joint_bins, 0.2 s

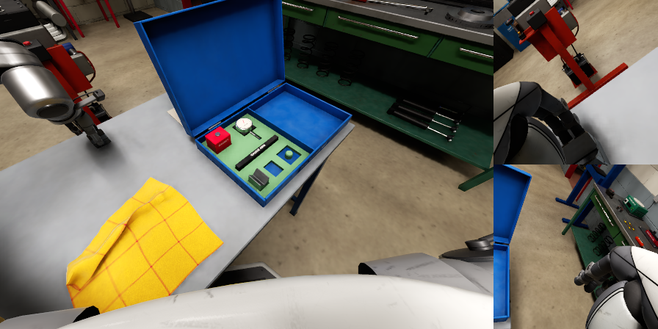R joints 12 114 22 86 -70 86 -172, 467 -486 1218, 0 0 -100, 100 0 0, 104, tips 9 -10 133, 25 112 135, 7 113 135, -11 113 131. L joints 102 81 -113 107 -116 63 -86, 601 402 849, 0 0 -100, -79 -62 0, 46, tips 14 -20 134, 26 -82 135, 6 -82 135, -11 -43 72. Torso joints 581. Base. Head -8 54. Camera 126 -10 1270, 58 -8 -81, -14 -99 0

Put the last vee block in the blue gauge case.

128 128 128 128 128 128 128 255 128 128 128 128 128 128 128 128 128 128 128 128 128 128 128 128 128 128 128 108 128 128 128 128 129 128 128 130 128 128 128 128 128 128 128 128 128 128
